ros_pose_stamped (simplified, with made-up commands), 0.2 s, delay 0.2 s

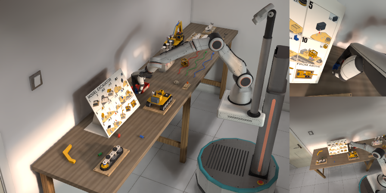R 755 252 79, 5 9 -99, 90 -43 1, 7, tips 21 45 177, 22 83 178, 9 63 90, -14 59 80, -31 60 73. Base. Camera -135 2365 1447, 31 -79 -53, -93 -37 0
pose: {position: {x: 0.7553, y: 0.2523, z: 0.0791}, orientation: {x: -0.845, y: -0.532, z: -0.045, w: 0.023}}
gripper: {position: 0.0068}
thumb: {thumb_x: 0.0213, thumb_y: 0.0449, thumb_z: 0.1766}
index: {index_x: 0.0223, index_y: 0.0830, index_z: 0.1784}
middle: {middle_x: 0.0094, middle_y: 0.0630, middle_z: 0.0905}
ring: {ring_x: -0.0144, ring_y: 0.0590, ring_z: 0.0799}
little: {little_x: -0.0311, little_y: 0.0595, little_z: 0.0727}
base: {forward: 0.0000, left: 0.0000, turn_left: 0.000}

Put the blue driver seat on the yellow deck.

pose: {position: {x: 0.7345, y: 0.2483, z: 0.1163}, orientation: {x: -0.753, y: -0.656, z: -0.043, w: 0.032}}
gripper: {position: 0.0000}
thumb: {thumb_x: 0.0224, thumb_y: 0.0567, thumb_z: 0.1736}
index: {index_x: 0.0239, index_y: 0.0721, index_z: 0.1752}
middle: {middle_x: 0.0093, middle_y: 0.0644, middle_z: 0.0892}
ring: {ring_x: -0.0148, ring_y: 0.0608, ring_z: 0.0795}
little: {little_x: -0.0308, little_y: 0.0592, little_z: 0.0721}
